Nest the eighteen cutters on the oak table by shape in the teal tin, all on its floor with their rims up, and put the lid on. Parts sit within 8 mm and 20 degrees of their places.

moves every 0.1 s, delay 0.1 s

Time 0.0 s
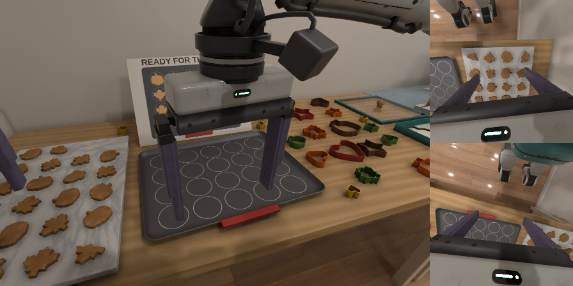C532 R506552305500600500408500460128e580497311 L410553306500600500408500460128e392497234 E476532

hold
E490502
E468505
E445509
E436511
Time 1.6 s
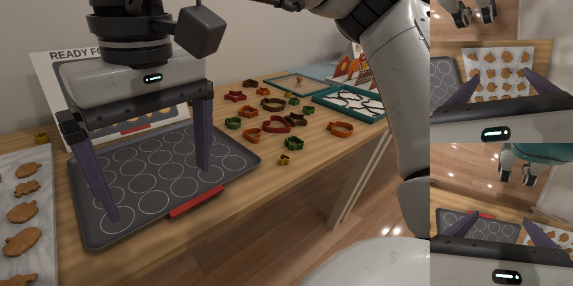C534 R484551304500600500424500436128e554496330 L392552277500600500424500436128e395496203 E460534

R500480500e500480500 L500480500e500480500
R500476500e500478499 L500476500e501478501
R500476500e500479499 L500476500e501479501
R500479500e500481500 L500479500e500481500
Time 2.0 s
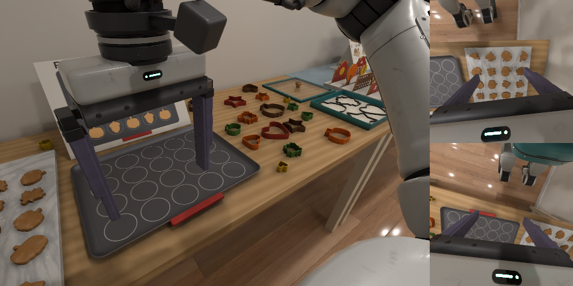C534 R484550304500600500424500436128e554495330 L392551277500600500424500436128e395496203 E460534

R500480500e500481500 L500481500e500481500
R500480500e500481500 L500481500e500480500
R500480500e500480500 L501480500e500480500
R500481500e500480500 L501480500e500480500
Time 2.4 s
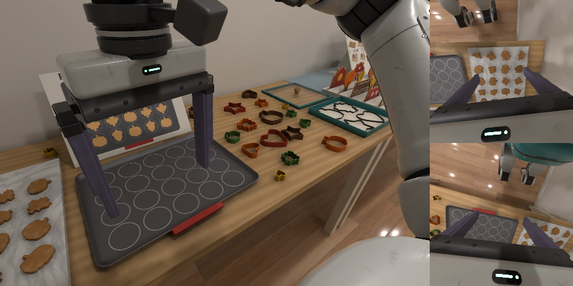C534 R484549304500600500424500436128e554495330 L392550277500600500424500436128e395495203 E460534

R500481500e500480500 L500481500e500481500
R500482500e500481500 L499482500e500481500
R500482500e500481500 L500482500e500481500
R500481500e500481500 L500481500e500481500
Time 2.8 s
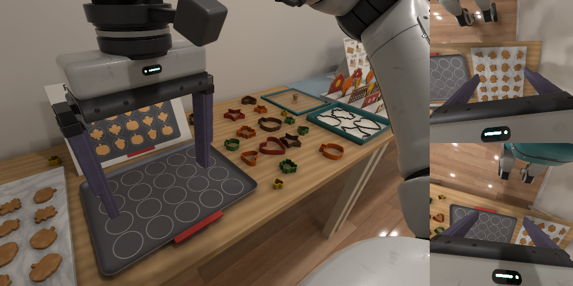C534 R484550304500600500424500436128e554495330 L392550277500600500423500436128e395495203 E460534

R500481500e500481500 L500481500e500481500
R500484500e500482501 L500483500e499482500
R500489500e500484502 L500489500e498484499
R500495500 L500495500
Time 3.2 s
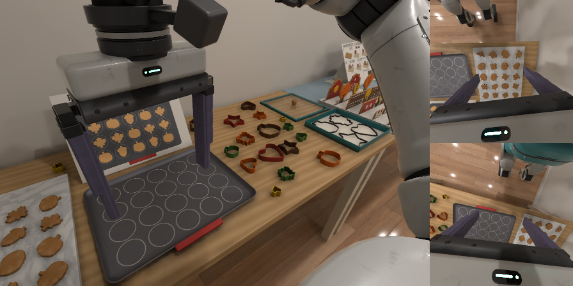C534 R484550304500600500424500436128e554495330 L392551277500600500423500436128e395496203 E460534

hold
hold
hold
hold
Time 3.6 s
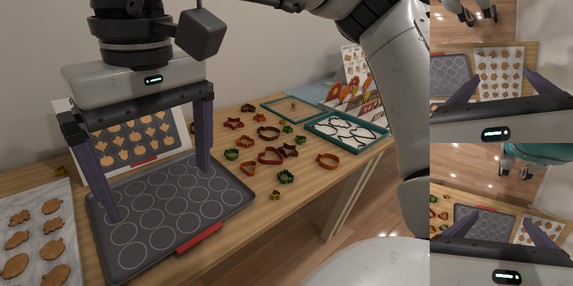C534 R484552304500600500423500436128e554496330 L392552277500600500424500436128e395496203 E460534

R503499502500501500500 L500500500
R509500505500503500500
R521500512500507500500
R533500518500511500500
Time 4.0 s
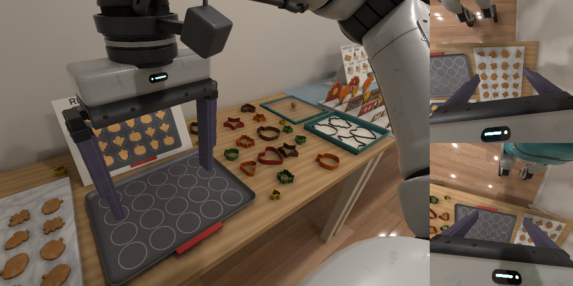C534 R486551305500600500422500437128e556497330 L392552277500600500423500436128e395496203 E460534

R541500522500514500500e544514499
R545500525500515500500e547517496
R547499526500515499500e546520494
R548499527500516499500
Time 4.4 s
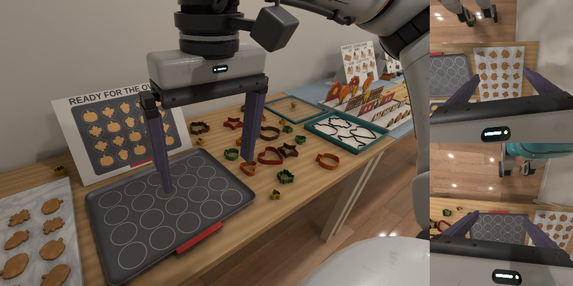C534 R503552314499600500411499454128e575503330 L392552277500600500423500436128e395496203 E460534

R548500527500516499500
R546500525500515499500
R538500521501513499500
R530499517501510499500e521510488
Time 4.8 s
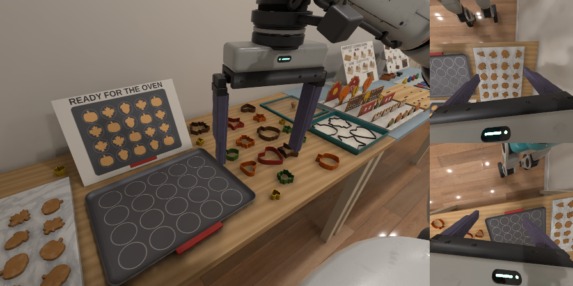C534 R524552325499600499403499476128e593515326 L392552277500600500423500436128e395496203 E460534

R524499514500508499500e518501486
R517500510500506499500e511499490
R510500506e506498494
R504500503501501499500
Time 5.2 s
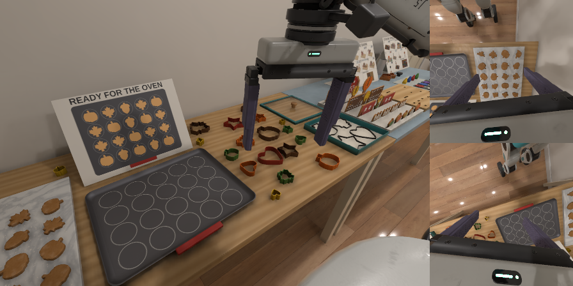C534 R535552332499600499401499489128e601519321 L392552277500600500424500436128e395496203 E460534

hold
hold
hold
B500500497
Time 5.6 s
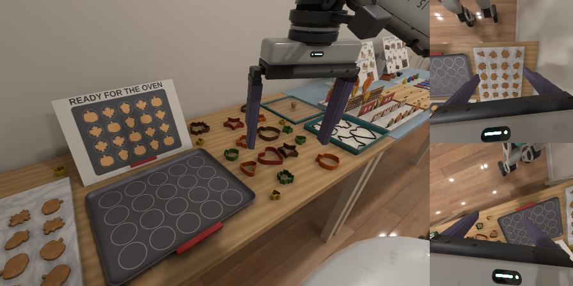C534 R536552332500600500401500490128e602518320 L392552277500600500424500436128e395496203 E460534

B501500492
B502500484
R500500500 B503500476
B505500468
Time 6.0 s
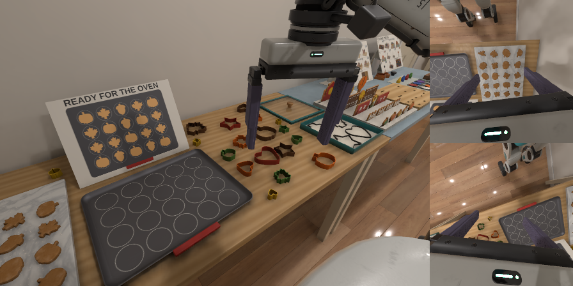C534 R536552332500600500401500490128e602518320 L392552277500600500423500436128e395496203 E460534

R501500500 L501500501 B506500461
B506500454
B506499448
B507499443
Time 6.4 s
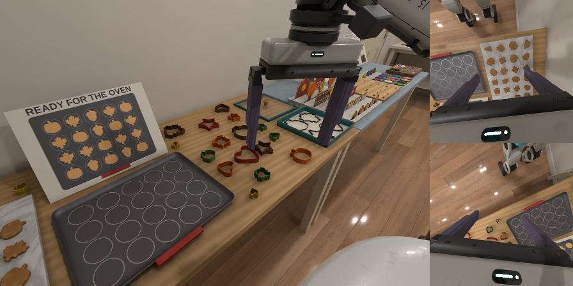C534 R536552332500600500401500490128e602518320 L392553277500600500423500436128e395496203 E460534

R501500500 B508500437
L500500501 B509500432
B510499428
B510499425
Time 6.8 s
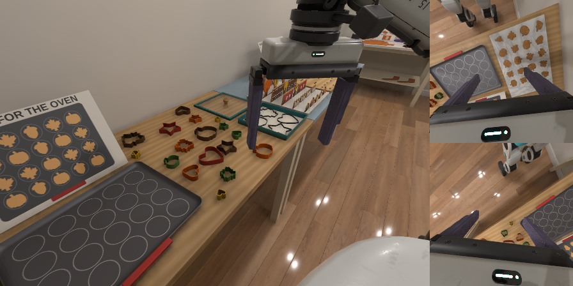C534 R536552332500600500401500490128e602519320 L392552277500600500424500436128e395496203 E460534

B510499423
B511499421
B511500419
L500500501 B511500418
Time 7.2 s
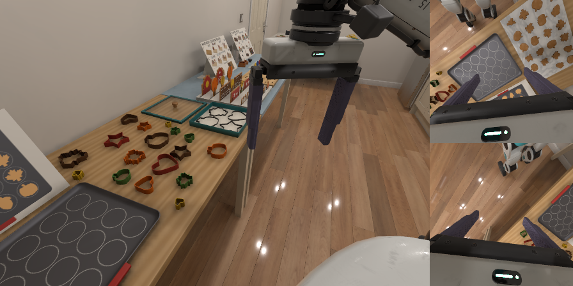C534 R536552332500600500401500490128e602519320 L392552277500600500423500436128e395496203 E460534

B510499419
B510499420
R501500500 B510499422
B510499424
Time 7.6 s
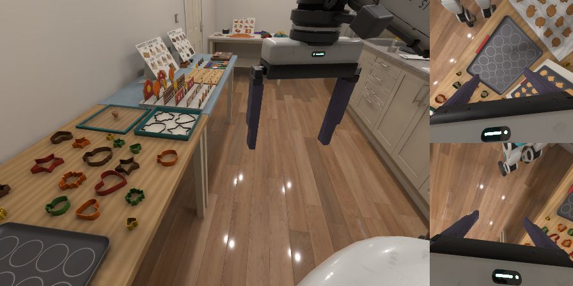C534 R536552332500600500401500490128e602519320 L392552277500600500423500436128e395496203 E460534

B510499428
B509500431
B508500436
L500500499 B508500441
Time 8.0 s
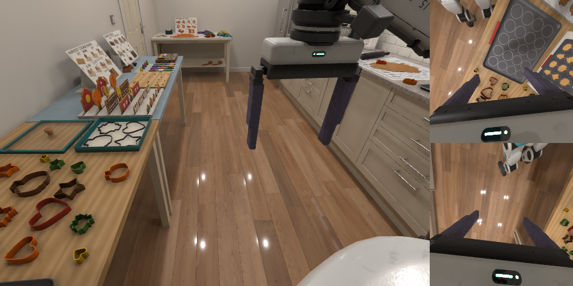C534 R536552332500600500401500490128e602519320 L392552277500600500423500436128e395496203 E460534

B507499447
R499500500 L499500500 B506499453
B505500460
B505500466
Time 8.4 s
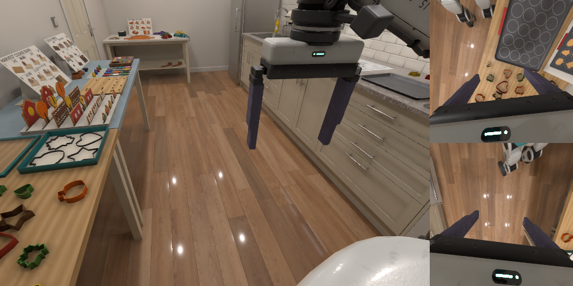C534 R536552332500600500401500490128e602519320 L392552277500600500423500436128e395496203 E460534

L499500498 B504500474
B503500482
R499500500 B501500489
hold
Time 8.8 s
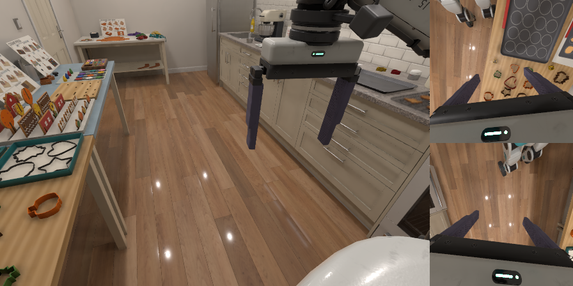C534 R536552332500600500401500490128e602519320 L392552277500600500423500436128e395496203 E460534

hold
hold
hold
hold
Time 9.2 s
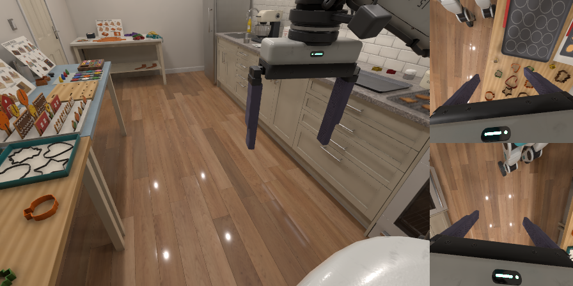C534 R536552332500600500401500490128e602518320 L392552277500600500423500436128e395496203 E460534

L497500496500497500460
L493500489500493501460
L483500476501483503460
L474500463502474504500
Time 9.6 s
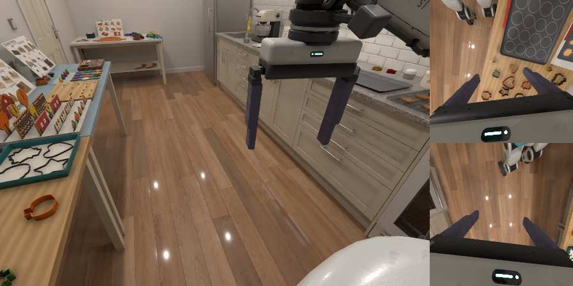C534 R536552332500600500401500490128e602518320 L390552273499600500429499429128e394496200 E460534

L469499453503468504460e495503451
L466500448504464505460e497506447
L466500446505463505462e499511447
L467500445505463505500
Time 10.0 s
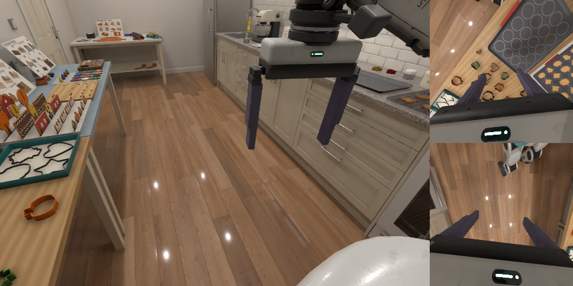C534 R536552332500600500401500490128e602518320 L375552252490599504473501404088e392498180 E460534

L468500445505463504500
L469500445506464504500
L470500444507464504500
L471500443508464504500
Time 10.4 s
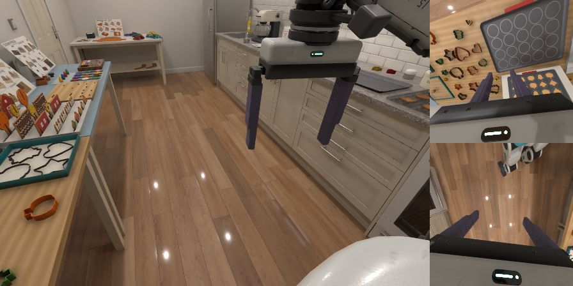C534 R536552332500600500401500490128e602518320 L361552228481598506528511405050e393508158 E460534

L471500443509464503500e506544468
L472499442510464503500
L473500441510464503500
L475499441511464503500
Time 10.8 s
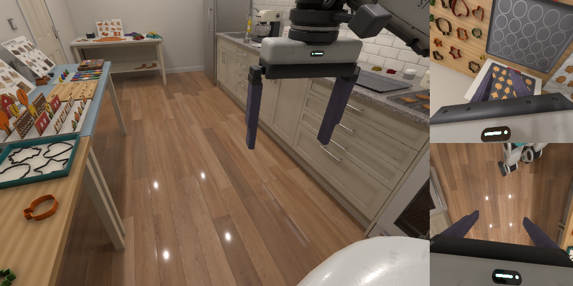C534 R536551332500600500401500490128e602518320 L349552203473596509573527437050e396527142 E460534

L476499440512464503500e513531482
L477499439513465502500e515524483
L478500438513465502500
L479500438514465502500
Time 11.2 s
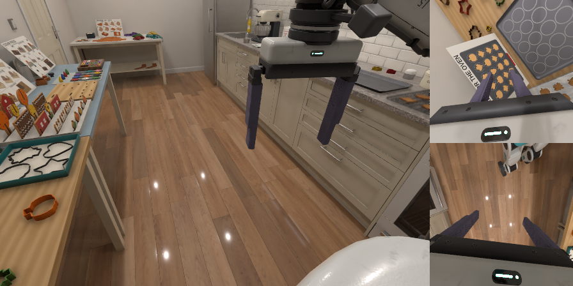C534 R536551332500600500401500490128e602518320 L339552177464593512592537490050e402541134 E460534

L481500438515466502500e517509485
L482502438516466501500e522502481
L484511437517467501500e526505480
L485521437518467502500e526510482
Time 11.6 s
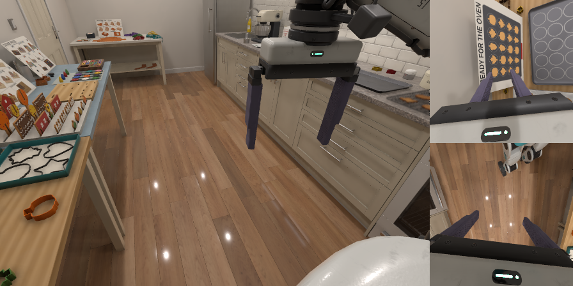C534 R536552332500600500401500490128e602518320 L331554150457589514583533546050e410547127 E460534

L486532437518467502500e525517486
L487541437519468501500e522521491
L489546441519471501500e518522495
L492547448516475501500e515520498
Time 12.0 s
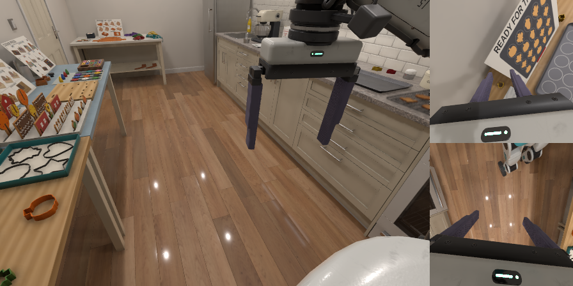C534 R536552332500600500401500490128e602518320 L325569122449584516549513586050e420553121 E460534

L495548465511483501500e513520500
L497547481506491501500e511519501
L498543492502496500500e510518503
L499537498
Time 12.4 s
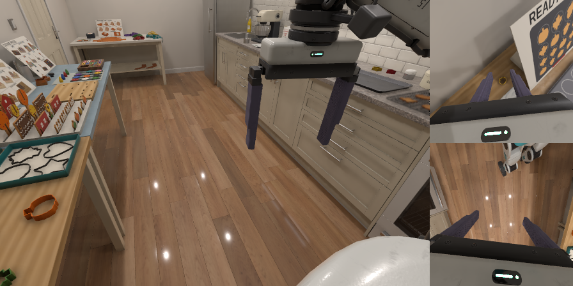C534 R536552332500600500401500490128e602518320 L323591109445581517529499596050e426562121 E460534

L500525500
L500513500
L500504500
L500501500
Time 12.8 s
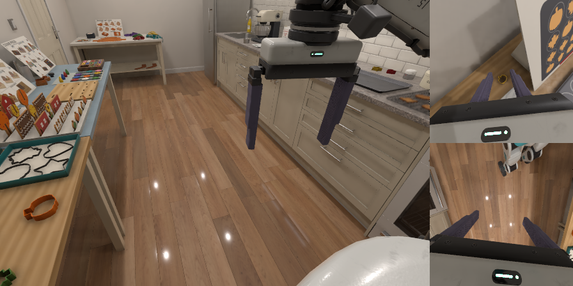C534 R536552332500600500401500490128e602518320 L323600109445582517529500596050e428566122 E460534

L500500500
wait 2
L497500500498499496500
L495502500497498492500
L493511501497498490500
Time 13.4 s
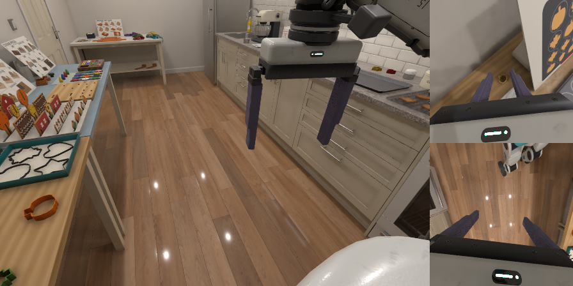C534 R536552332500600500401500490128e602518320 L322600109448584515528500596050e427565122 E460534

L494521501497498490500
L496531500498499494500e488500507
L499536499e498511506
L501529499
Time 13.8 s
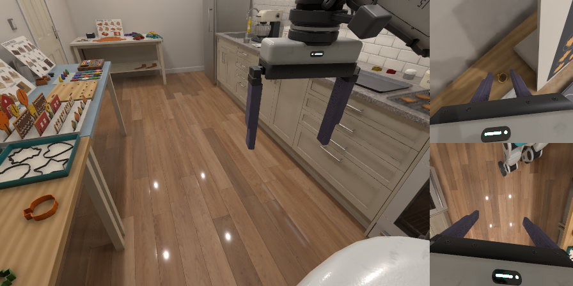C534 R536552332500600500401500490128e602518320 L320611109458590511526500597050e420561124 E460534

L500516500
L500507501
hold
hold
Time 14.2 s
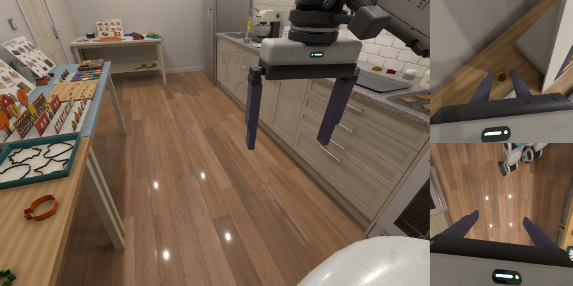C534 R536552332500600500401500490128e602518320 L320618109457590511526500597050e420564125 E460534

hold
L500503500500499499500
L500508500
L500512500
L500513500
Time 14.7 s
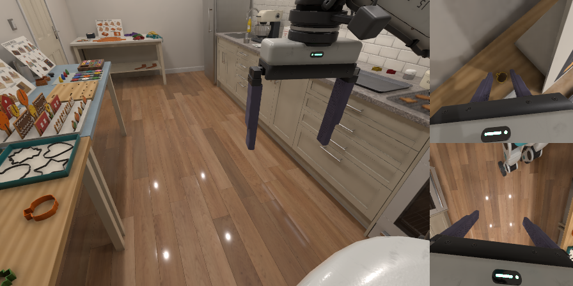C534 R536552332500600500401500490128e602518320 L320620109458590511525500597050e420564125 E460534

L500511500
L500509500
L500507500
L500504500
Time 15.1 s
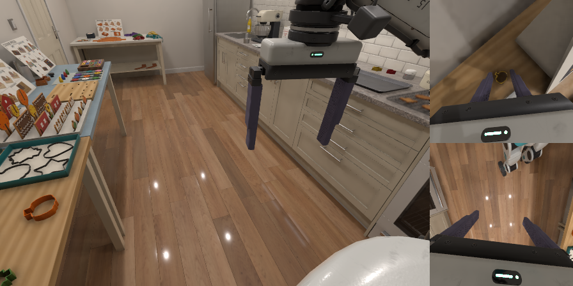C534 R536552332500600500401500490128e602518320 L320625109458590511525500597050e420565126 E460534

hold
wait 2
L500500500500500500479
hold
hold
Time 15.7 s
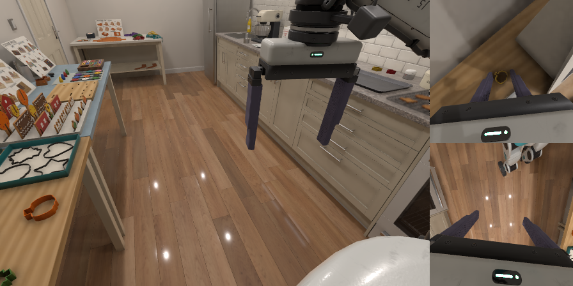C534 R536552332500600500401500490128e602518320 L320626109458590511525500597050e420565126 E460534

hold
hold
hold
L500497500
L500492500500500500492
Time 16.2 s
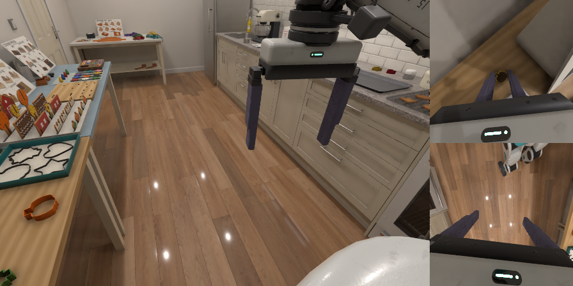C534 R536552332500600500401500490128e602518320 L320626109458590511525500597036e420565126 E460534

L500483501e500498498
L501472501e501495497
L510467504500500499500e508495493
L523469508500502498500e518499489
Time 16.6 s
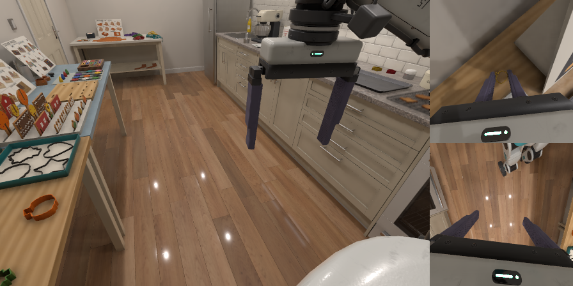C534 R536552332500600500401500490128e602518320 L321618109458590511525500597035e420564125 E460534

L539478514499503496500e529508488
L552489522499504495500e537515489
L558498528499505494500e542516491
L559501533500506494500e541514494
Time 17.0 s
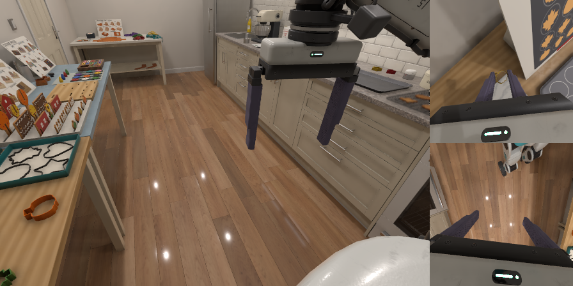C534 R536552332500600500401500490128e602518320 L336608116462592510528501596035e433567120 E460534

L557501537500505493500e538508495
L554501541499505493500e536495491
L550502547499506493500e531483488
L545502552499506494500e523478488
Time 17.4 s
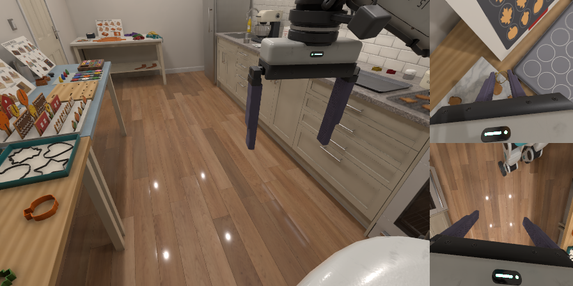C534 R536552332500600500401500490128e602518320 L361608131470595510535502594035e451570117 E460534

L540501556500505494500e509478491
L534501560500505493500e494474491
L526501563499506493500e475476494
L520502566499506494500e457484501
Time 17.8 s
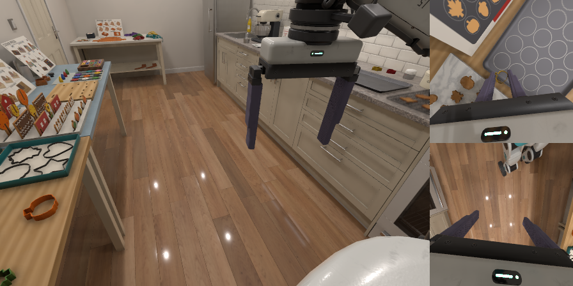C534 R536551332500600500401500490128e602518320 L378608155478597509543501591035e456560112 E460534

L513502568499505494500e442488508
L507501568498505494500e428486518
L500500568498505495500
L495500568498505495500
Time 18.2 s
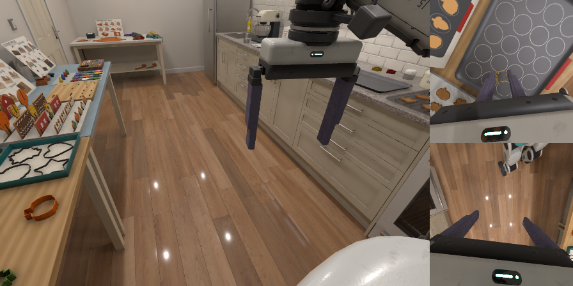C534 R536552332500600500401500490128e602518320 L384608184488599506550501587035e431553116 E460534

L491500567499505495500
L487500567499505495500
L484500564498505496500
L483500558498505496500
